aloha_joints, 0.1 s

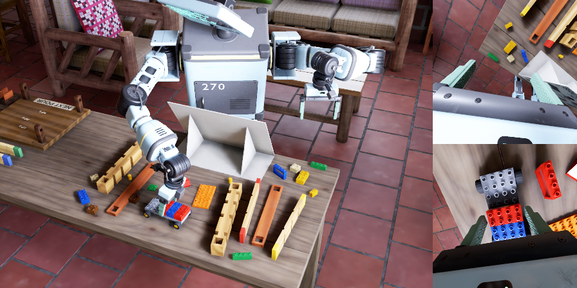R joints 111 20 -116 66 94 -79 -18, 576 -215 53, -10 -24 -97, -90 44 -2, 76. L joints 125 71 -81 123 105 -105 54, 380 337 313, 0 0 -100, 0 -100 0, 110. Torso joints 442. Base. Camera 1851 13 1244, -81 -3 -58, -2 100 -2
[2.189, 1.246, -1.409, 2.143, 1.841, -1.839, 0.941, 1.00, 1.945, 0.345, -2.029, 1.151, 1.649, -1.385, -0.306, 0.69, 0.442, 0.000, 0.000, 0.000]

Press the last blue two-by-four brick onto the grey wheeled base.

[2.187, 1.246, -1.410, 2.143, 1.840, -1.838, 0.941, 1.00, 1.965, 0.362, -2.031, 1.176, 1.659, -1.391, -0.309, 0.72, 0.442, 0.000, 0.000, 0.000]
